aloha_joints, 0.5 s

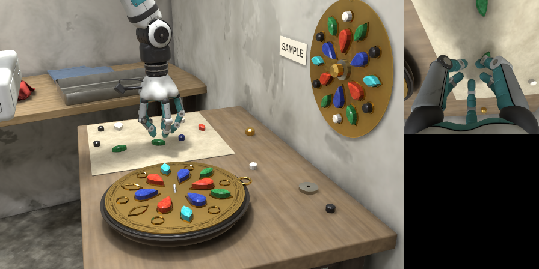R joints -15 35 120 -1 26 -10, 490 111 61, 0 -1 -100, 91 42 0, 37, tips 0 -26 147, 25 -8 146, 16 21 146, -16 21 147, -25 -8 147. Torso joints 748. Base. Camera 258 -916 470, 30 88 -38, 94 -33 -3
[-0.254, 0.604, 2.091, -0.017, 0.446, -0.167, 0.23, 0.000, -0.026, 0.147, 0.025, -0.008, 0.146, 0.016, 0.021, 0.146, -0.016, 0.021, 0.147, -0.025, -0.008, 0.147, 0.748, 0.000, 0.000, 0.000]

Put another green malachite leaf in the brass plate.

[-0.340, 0.675, 2.047, -0.002, 0.413, -0.103, 0.24, 0.000, -0.027, 0.147, 0.025, -0.009, 0.146, 0.016, 0.021, 0.146, -0.016, 0.021, 0.146, -0.025, -0.008, 0.147, 0.748, 0.000, 0.000, 0.000]
